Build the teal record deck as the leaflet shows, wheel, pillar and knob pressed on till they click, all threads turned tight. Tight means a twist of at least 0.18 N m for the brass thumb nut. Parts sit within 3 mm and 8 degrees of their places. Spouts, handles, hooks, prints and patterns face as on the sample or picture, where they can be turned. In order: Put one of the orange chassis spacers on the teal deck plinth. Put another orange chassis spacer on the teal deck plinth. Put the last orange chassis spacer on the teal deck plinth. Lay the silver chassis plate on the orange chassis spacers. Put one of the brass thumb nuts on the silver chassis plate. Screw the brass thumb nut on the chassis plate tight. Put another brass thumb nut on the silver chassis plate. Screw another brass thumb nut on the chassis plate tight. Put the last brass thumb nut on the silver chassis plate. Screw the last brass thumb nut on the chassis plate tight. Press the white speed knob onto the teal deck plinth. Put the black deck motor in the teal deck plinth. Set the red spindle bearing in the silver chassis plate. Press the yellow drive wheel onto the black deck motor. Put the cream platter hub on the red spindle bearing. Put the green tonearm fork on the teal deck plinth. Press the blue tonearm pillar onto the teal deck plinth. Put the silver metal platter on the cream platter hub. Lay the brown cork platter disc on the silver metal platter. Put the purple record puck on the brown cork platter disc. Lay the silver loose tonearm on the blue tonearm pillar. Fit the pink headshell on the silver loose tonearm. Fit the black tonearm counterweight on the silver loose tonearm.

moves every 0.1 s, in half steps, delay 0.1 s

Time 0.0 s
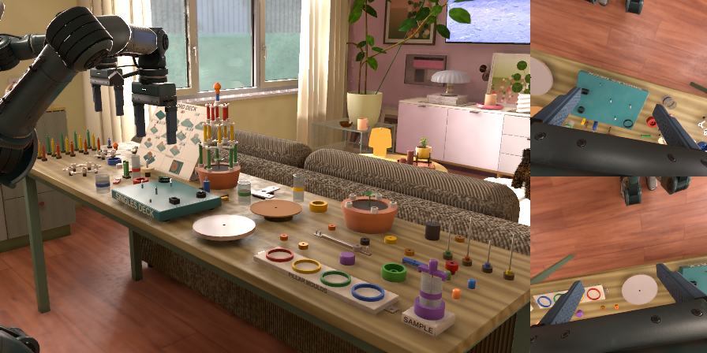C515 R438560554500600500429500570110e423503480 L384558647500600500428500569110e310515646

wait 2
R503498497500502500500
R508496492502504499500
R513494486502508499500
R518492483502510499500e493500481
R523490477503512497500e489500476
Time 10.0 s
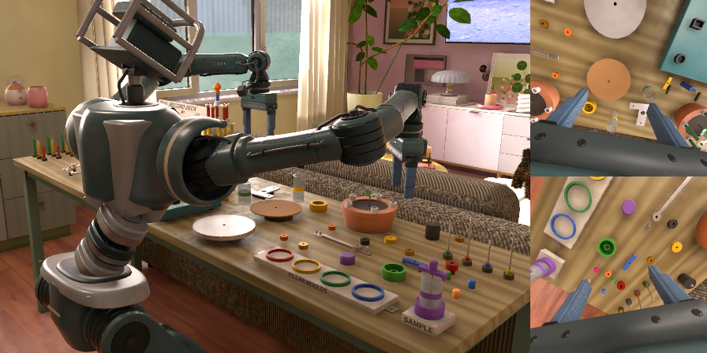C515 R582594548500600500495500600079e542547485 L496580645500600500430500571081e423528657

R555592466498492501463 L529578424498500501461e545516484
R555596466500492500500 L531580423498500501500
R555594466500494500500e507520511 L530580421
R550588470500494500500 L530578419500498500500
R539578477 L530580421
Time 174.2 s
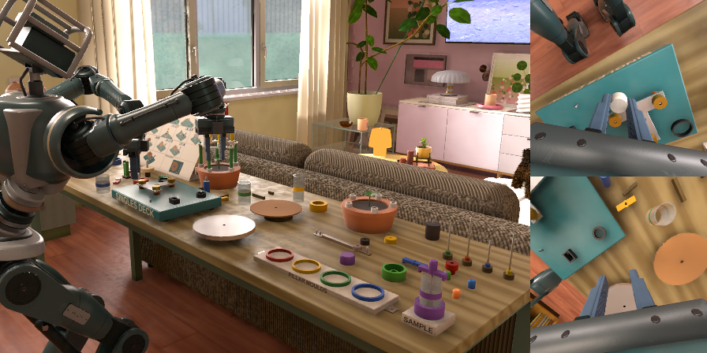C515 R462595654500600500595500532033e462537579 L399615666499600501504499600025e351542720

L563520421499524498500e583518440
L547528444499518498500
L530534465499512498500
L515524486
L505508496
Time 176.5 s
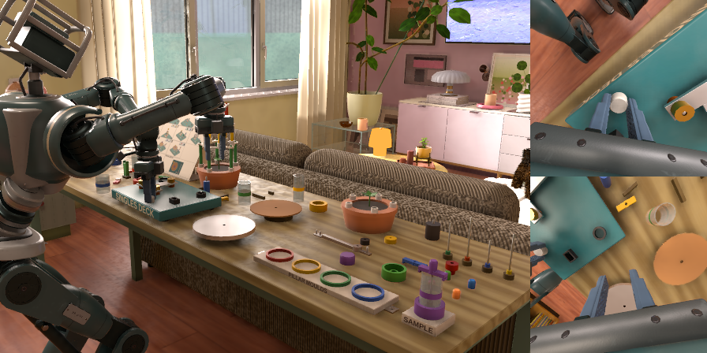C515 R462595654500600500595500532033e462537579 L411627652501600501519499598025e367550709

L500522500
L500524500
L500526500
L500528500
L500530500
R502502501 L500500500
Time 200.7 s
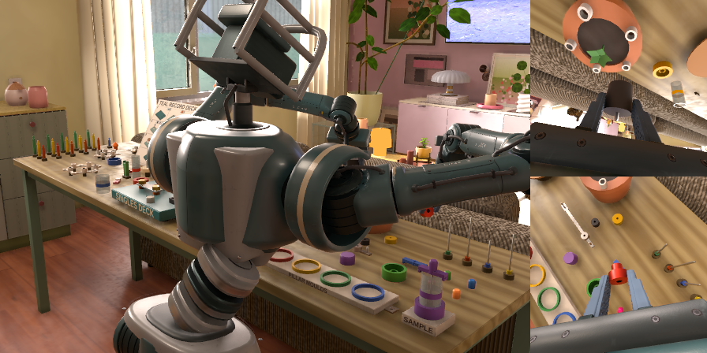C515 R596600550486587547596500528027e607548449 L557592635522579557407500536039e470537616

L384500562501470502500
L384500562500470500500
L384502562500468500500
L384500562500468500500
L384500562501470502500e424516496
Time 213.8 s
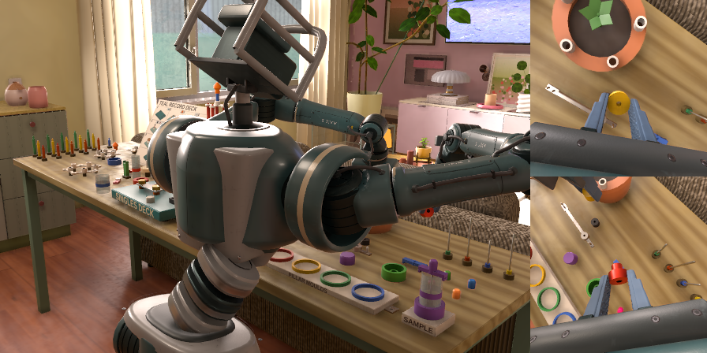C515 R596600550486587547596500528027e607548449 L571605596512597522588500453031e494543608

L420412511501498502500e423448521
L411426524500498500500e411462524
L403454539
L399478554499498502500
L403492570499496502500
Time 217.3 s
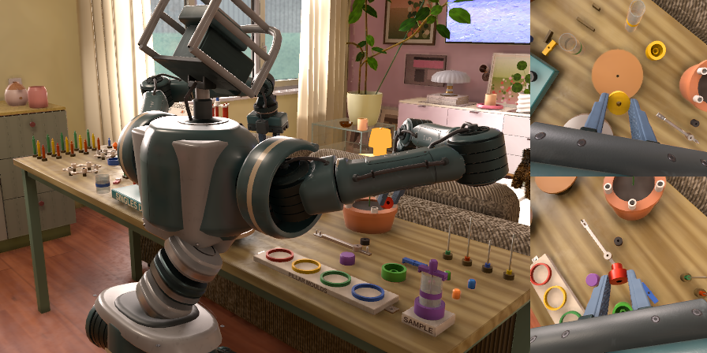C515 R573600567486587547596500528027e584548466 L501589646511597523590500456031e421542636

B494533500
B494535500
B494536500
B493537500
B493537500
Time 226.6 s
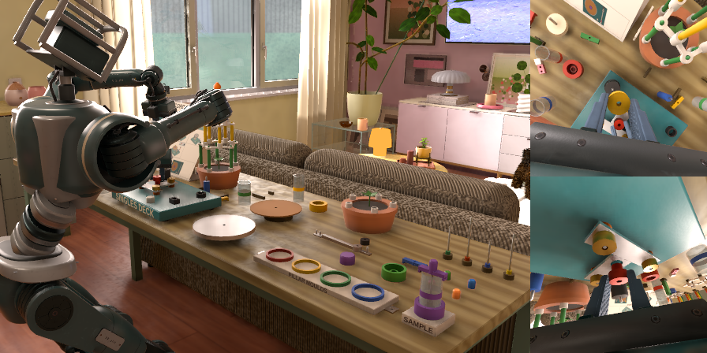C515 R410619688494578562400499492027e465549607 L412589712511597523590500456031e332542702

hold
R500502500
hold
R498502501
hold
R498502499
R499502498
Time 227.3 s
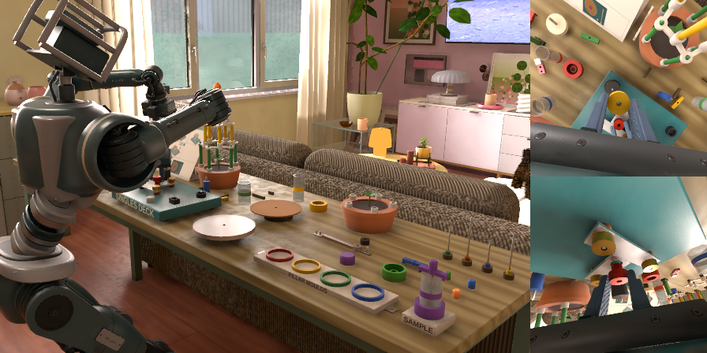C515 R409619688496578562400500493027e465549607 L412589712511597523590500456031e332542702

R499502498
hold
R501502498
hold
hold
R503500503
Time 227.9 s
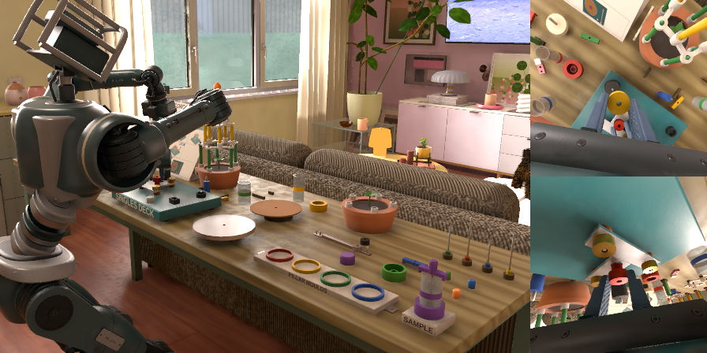C515 R410619687495578562400500493027e465549607 L412589712511597523590500456031e332542702

hold
hold
R501500504
hold
hold
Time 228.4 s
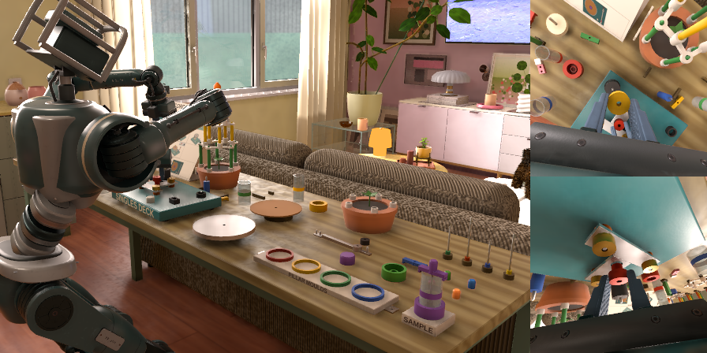C515 R410619687495579562400499493027e465549607 L412589712511597523590500456031e332542702

hold
R501504502
R501508502
R501512502
R501500502
hold
R501500502
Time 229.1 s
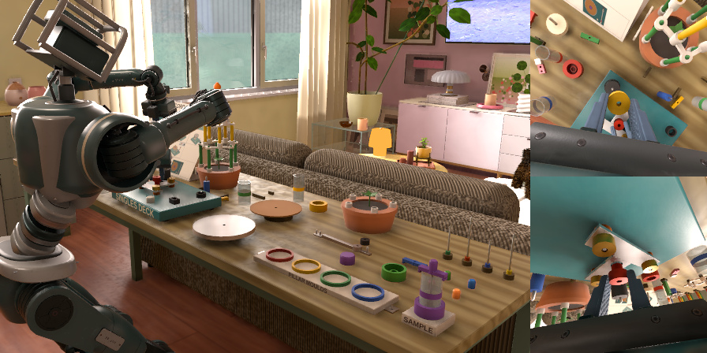C515 R410619688495578562400500493027e465549607 L412589712511597523590500456031e332542702

hold
hold
hold
R501502502501500502500
R501502504
R502504506
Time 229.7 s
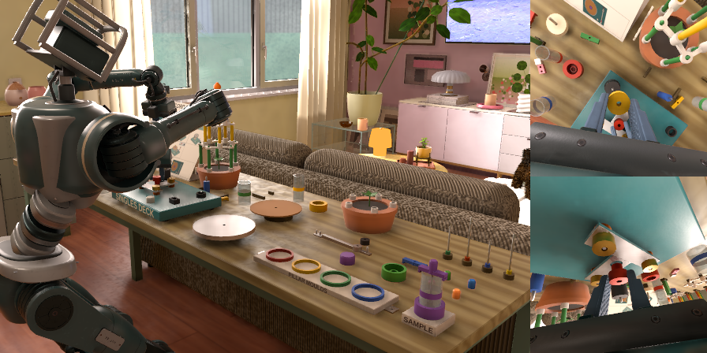C515 R410619688494578562400499493027e465549607 L412589712511597523590500456031e332542702

hold
R501504504
R501504502
hold
R500504500
hold
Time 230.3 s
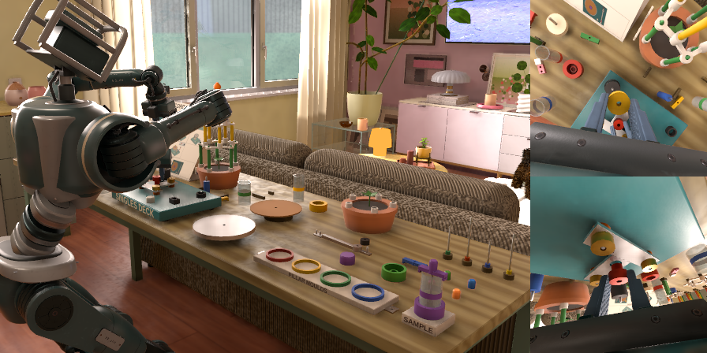C515 R409619688494578562400499493027e465549607 L412589712511597523590500456031e332542702

R499504498
R501504498
R503504497
hold
R504504499
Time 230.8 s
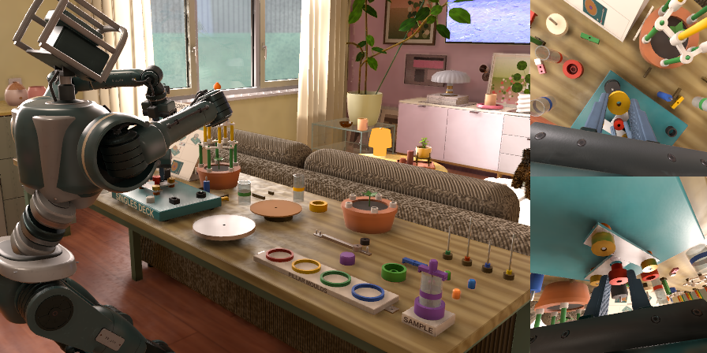C515 R410619688494578563400499493027e466549607 L412589712511597523590500456031e332542702

R504504501
R505504503
R503504503
R504504505
hold
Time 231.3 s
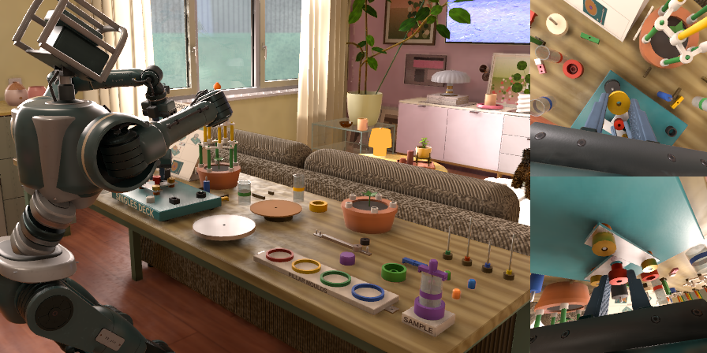C515 R410619688494578562400498492027e465549607 L412589712511597523590500456031e332542702

hold
R503506503
R501510502
R501514502
R501500502500500500500
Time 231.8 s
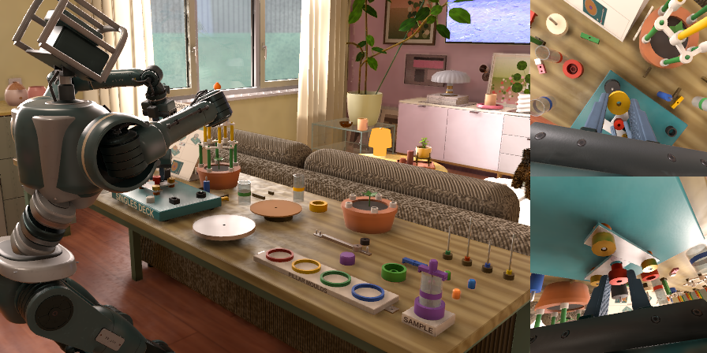C515 R409619688494578563400499493027e465549607 L412589712511597523590500456031e332542702

hold
hold
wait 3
R500502500
R502502499498500499500
R502504501
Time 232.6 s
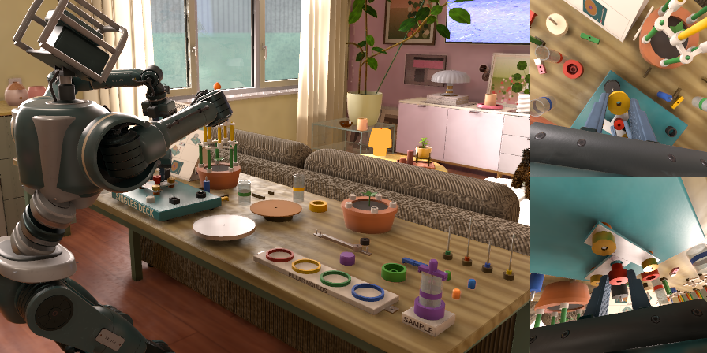C515 R410619688494578562400499493027e465549607 L412589712511597523590500456031e332542702

R501504502
hold
R498504501
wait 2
R498504499
R497504497
hold
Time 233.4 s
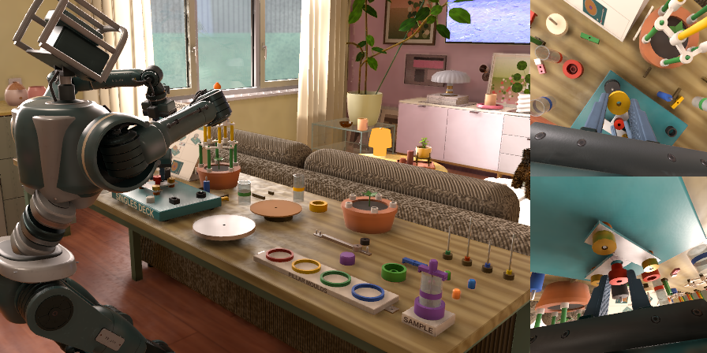C515 R410619688495578562400499493027e465549607 L412589712511597523590500456031e332542702

R499504496
R501504498
hold
R504504499
R504504501498500499500
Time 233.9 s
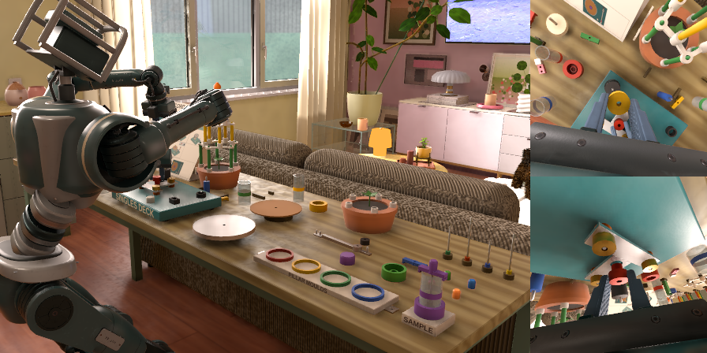C515 R410619688495578562400499492027e465549607 L412589712511597523590500456031e332542702

hold
R503504503
R501504504
hold
hold
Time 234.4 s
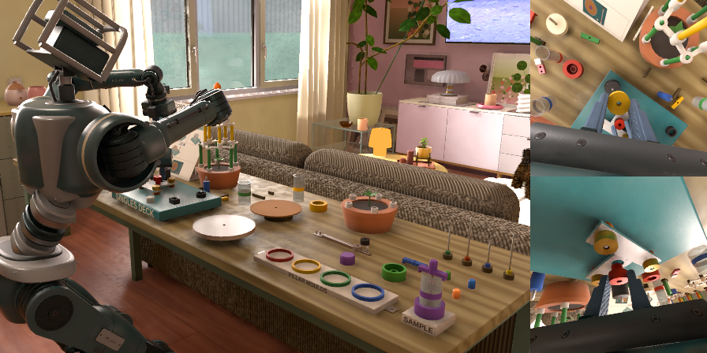C515 R410619688495579562400500492027e465549607 L412589712511597523590500456031e332542702

R500506500
R498510499
R498514499
R500500500500500500500
hold
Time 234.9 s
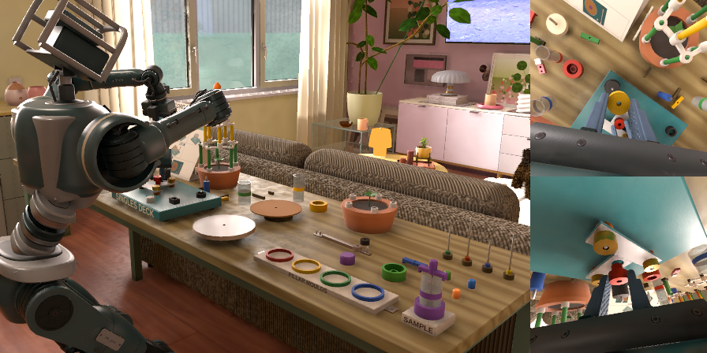C515 R410619688495578562400500493027e465549607 L412589712511597523590500456031e332542702

R498500501498500501500
R498500501
hold
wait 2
R499500498
R499498496
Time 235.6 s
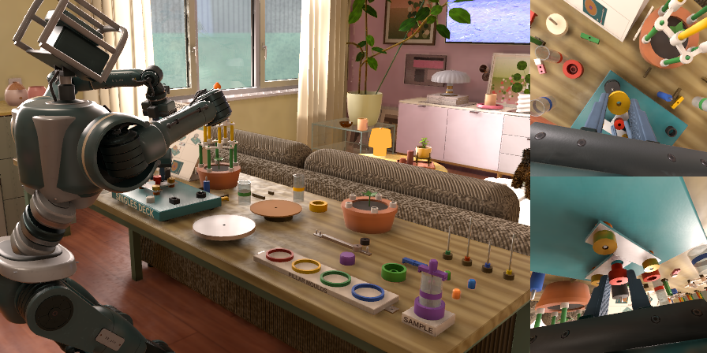C515 R410619688495579562400500493027e465549607 L412589712511597523590500456031e332542702

R498496494
R498498492
R498502494
R499506498
R500508500
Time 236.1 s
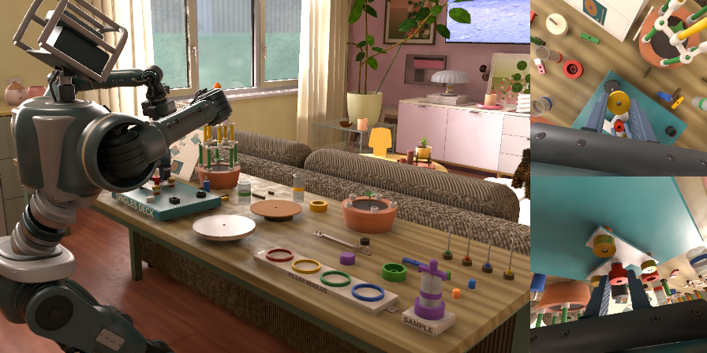C515 R409619686495579562400500493027e465549607 L412589712511597523590500456031e332542702

R498510501
R500510500
R500510500
R500508500
R500508500
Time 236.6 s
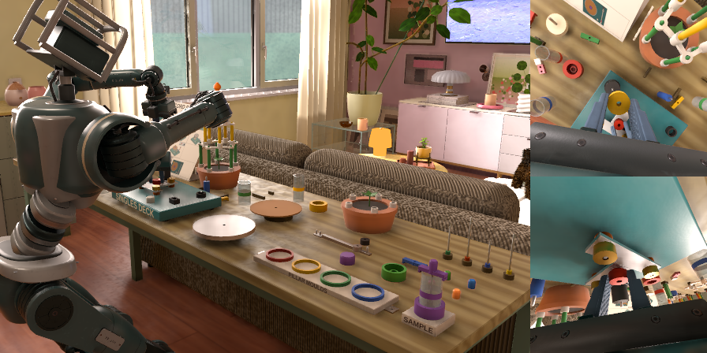C515 R409622687495579562400500493027e465550607 L412589712511597523590500456031e332542702

R500510500
R500510500
hold
R500500500
hold
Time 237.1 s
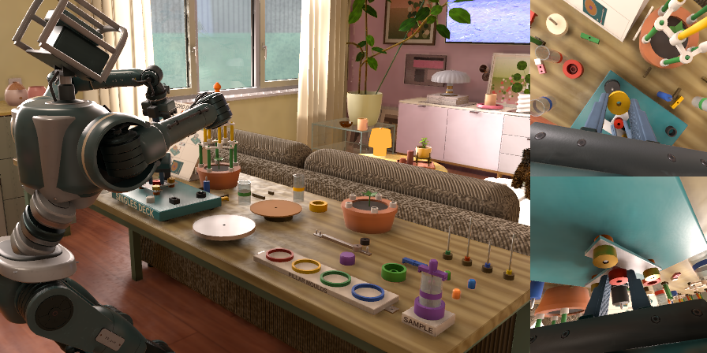C515 R409623687495578562400500493027e465551608 L412589712511597523590500456031e332542702

hold
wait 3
R500500500500500500513
hold
hold
hold
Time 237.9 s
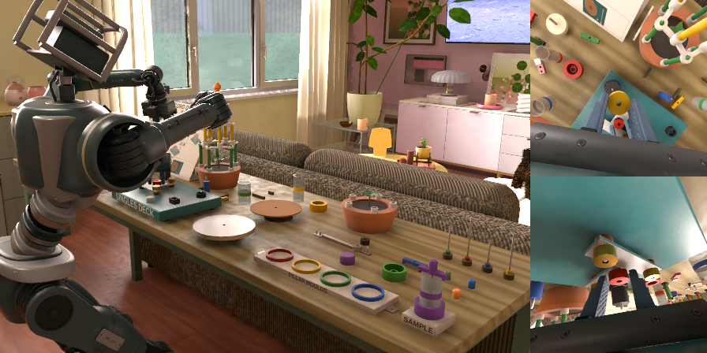C515 R409623687495578562400500493040e465551608 L412589712511597523590500456031e332542702

R503488497498502501500 L498512501
R506466492498508501500 L497536503
R524456473496524499500 L493562506
R549466443490546501500 L492578508
R566480422484564502500 L491578506
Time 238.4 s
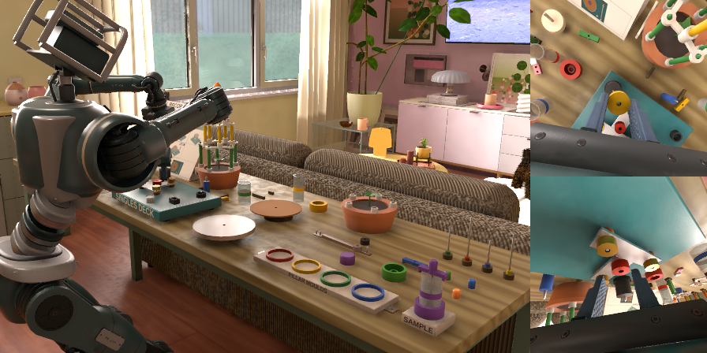C515 R413616682503580559400499506040e467544604 L411599713511597523590500456031e331547703

R571492410483576505500 L495566504
R570500408483582507500 L496544501
R567502411482584511500 L498518501
R562502415485584512500e520488476
R557502418487584514500
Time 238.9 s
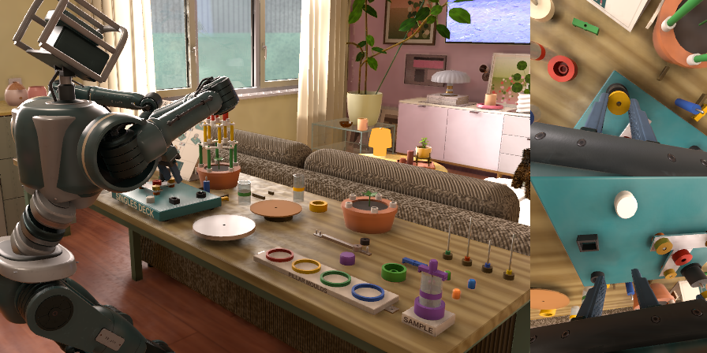C515 R432614658531589532431499572040e472539597 L410611714511597523590500456031e330551704

R553502419490584517500
R551502420493584519500
R549500422495582518500
R547500423497582519500
R548500425501582518500e548504418
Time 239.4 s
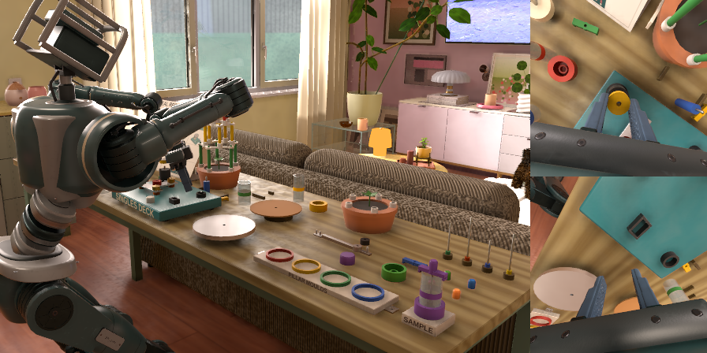C515 R446614636528596501503498600040e484541583 L410611714511597523590500456031e330551704

R548500425505582517500e547502404
R549498422507582517500e545508390
R553500421511582516500e539514376
R555500421512578513500e528520366
R555498421511572511500e514522361
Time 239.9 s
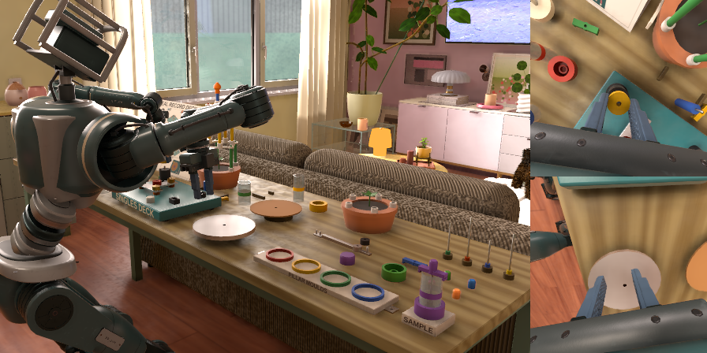C515 R460614614508600494573499568040e495544551 L410611714511597523590500456031e330551704

R550498431510558508500
R541500445507542504500
R528500465504526501500
hold
hold
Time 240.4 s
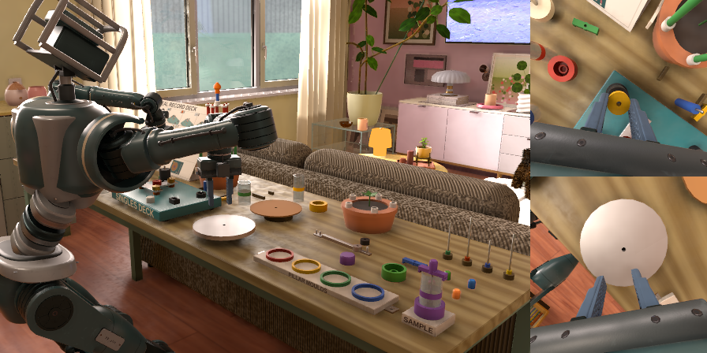C515 R471614599501600501595499531040e494549528 L410611714511597523590500456031e330551704

hold
R502500499
L502502499
R500500500 L502508499
L500510500
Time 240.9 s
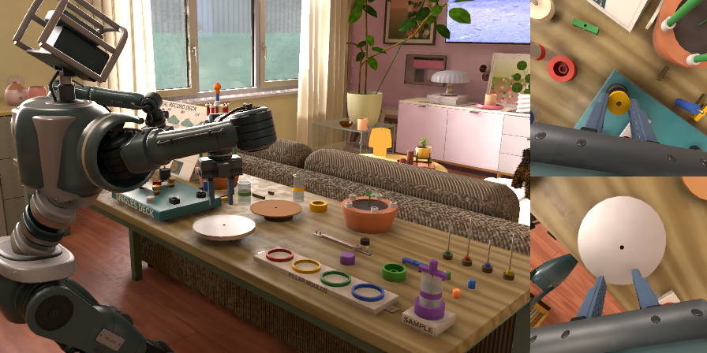C515 R471614599501600500595499532040e494549528 L410611714511597523590500456031e330551704

L500510500
L500510500
L500510500e502496499
L500510500
L500510500
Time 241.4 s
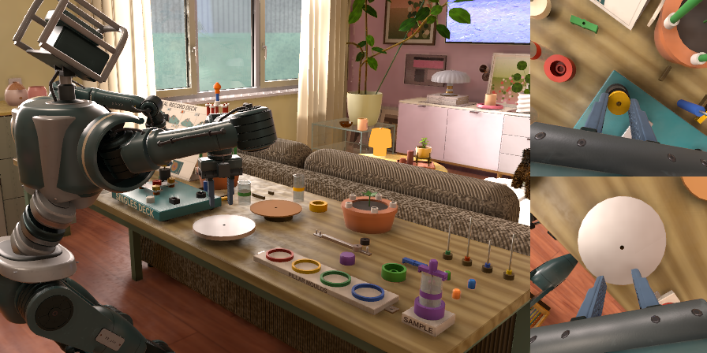C515 R471614599501600500595499532040e494549528 L410614714511597523590500456031e330551704

L500512500
L500512500
L500510500
L500510500
L500514500
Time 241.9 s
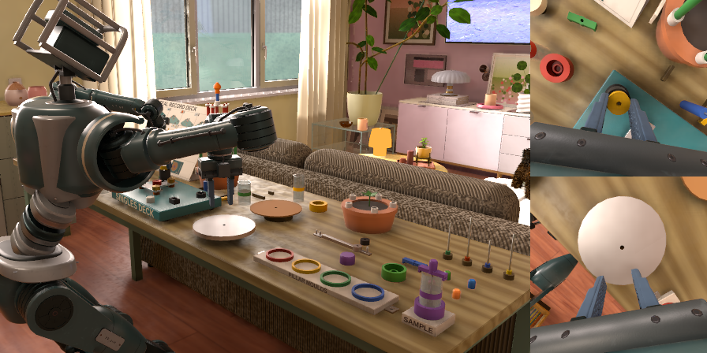C515 R471614599501600500595499532040e494549528 L410617714511597523590500456031e331552705

L498518501
L498522501
L498524501
L498526501
L498528501
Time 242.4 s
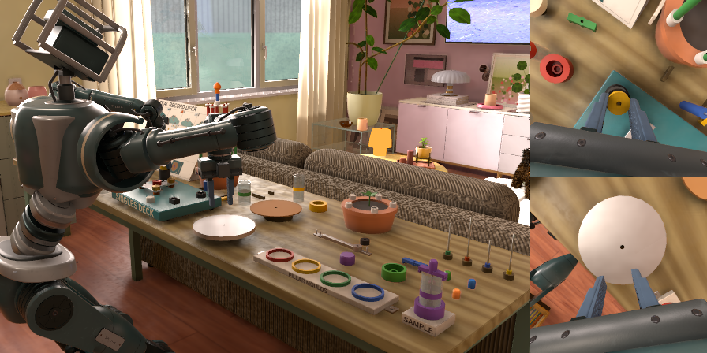C515 R471614599501600500595499532040e494549528 L410617714512596524590500456031e331553705

L498530501
L498532501
L498534501
L498536501
L501504504500500500500
L501502502496500501500
hold
